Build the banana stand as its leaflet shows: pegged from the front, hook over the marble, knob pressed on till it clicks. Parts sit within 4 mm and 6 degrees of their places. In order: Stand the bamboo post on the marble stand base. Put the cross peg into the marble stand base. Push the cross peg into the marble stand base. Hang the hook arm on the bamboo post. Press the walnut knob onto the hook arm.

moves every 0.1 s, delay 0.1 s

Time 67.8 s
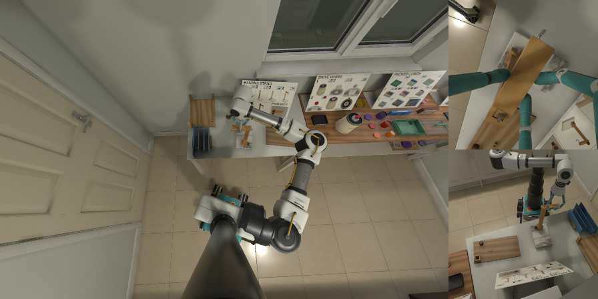C569 R528713373507600501509499600028t500475699i515512697m486512697e594650315

Rm499491500
hold
Rt500511497i501492499
hold
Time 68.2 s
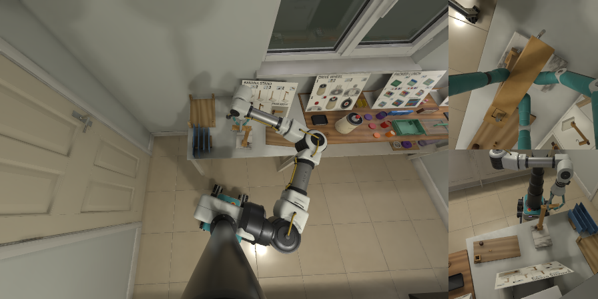C569 R528713373507600501509499600029t500475699i515511698m485511698e594650315

R499498500500500501500t500511497i503493499m498493499
R501497500499500503500
R503495501499499505500
R503493500499499506500t500512497i502492500m498492499
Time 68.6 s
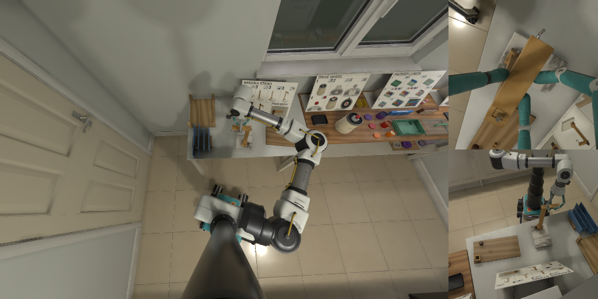C569 R528713373506600500510499600029t500474699i516511698m485511698e595650314

R502490500499499505500
R500488500
R499486500
R498487500
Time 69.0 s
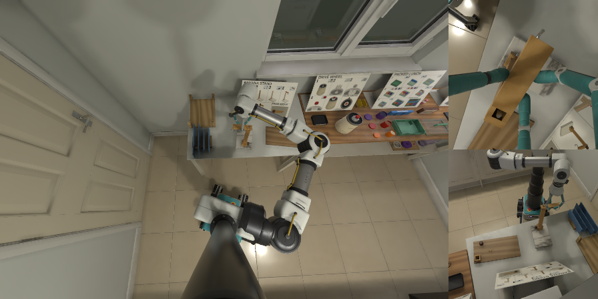C569 R529710373500600499508501600029t500474699i516510698m485510698e596650313

R498490499
R499494499e501495499
R499496499
hold
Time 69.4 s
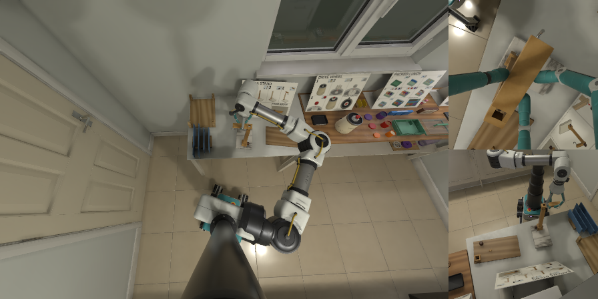C569 R529708373500600499508501600029t500474699i516510698m485510698e596648313

hold
hold
R499499501501504501500
R500500502501509501500
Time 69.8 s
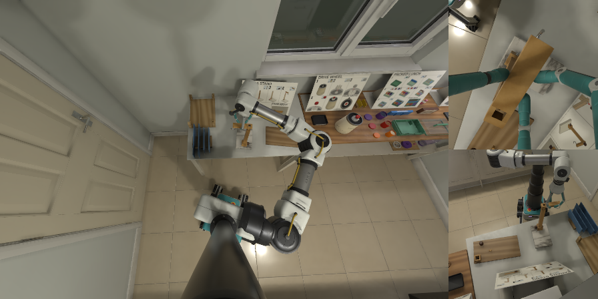C569 R529708373500600500511500599029t500474699i516510698m485510698e597648313

R501500504501515501500
R502500506500520500500
R503499508500523500500
R503499508500524500500
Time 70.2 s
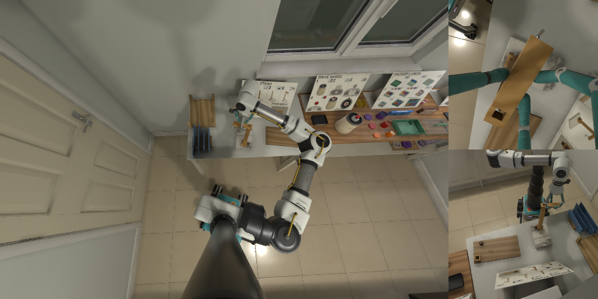C569 R529708375499600500529500596029t500474699i516510698m485510698e597648313

R504499508501525500500
R505499508501525500500
R506499508501525500500
R506498507500525500500e500497500
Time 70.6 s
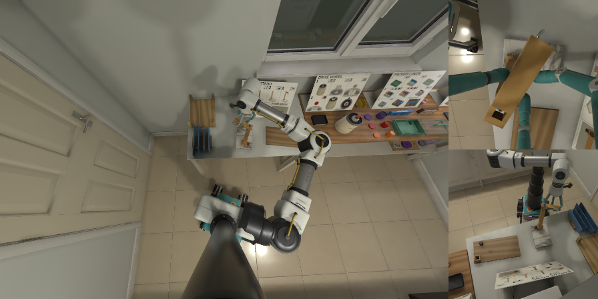C569 R532708378499600501555500584029t500474699i516510698m485510698e596648313

R507498506500525500500e500496500
R507498506500525500500e500496500
R507499505501525500500
R508500504501525500500
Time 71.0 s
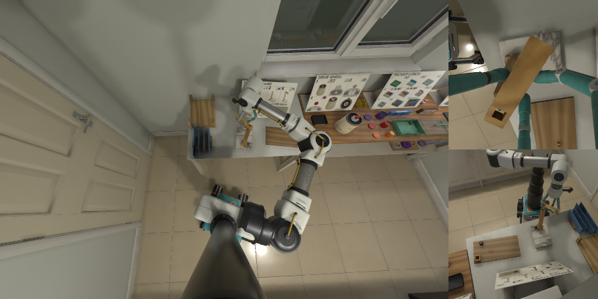C569 R534709381499600501576500565029t500474699i516510698m485510698e597648314

R508499503500525499500
R508498503500525499500
R508498502500525500500
R509499502500525500500
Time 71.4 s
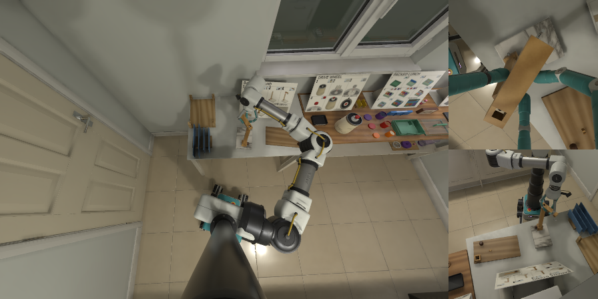C569 R537709382500600501591500541029t500474699i516510698m485510698e598648313

R510499501500525500500
R509499500500525500500
R508499499500524500500e506497497
R508499499500522500500
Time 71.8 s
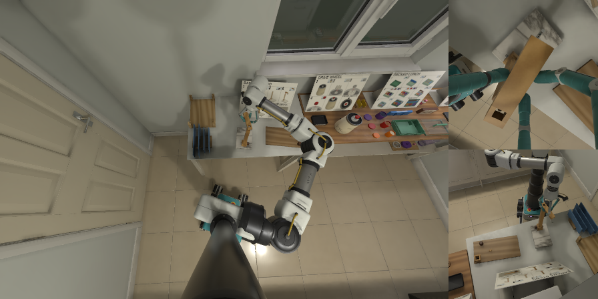C569 R541708382500600501599500513029t500474699i516510698m485510698e600648312

R507498498500519499500
R505497499500515499500
R503498498500511500500
R502499498500508500500
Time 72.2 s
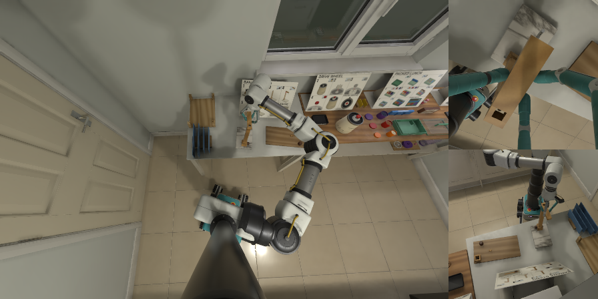C569 R543706382500600501600500494029t500474699i516510698m485510698e601645310

hold
hold
hold
hold
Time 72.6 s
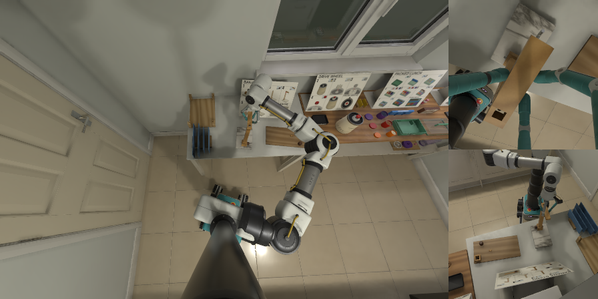C569 R544706381500600501600500490029t500474699i516510698m485510698e601645310

R498502499500501500500
R498505499500501501500
R498507499
R499507499
R499508499
